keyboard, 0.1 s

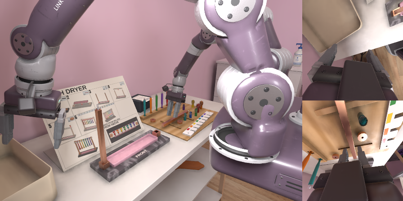R 109 427 942, -20 95 -23, 74 -1 -67, 32. L -276 237 390, -25 97 3, 95 25 18, 94. Base. Camera 486, 0 35 94, 100 1 0

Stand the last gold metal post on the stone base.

R> x8
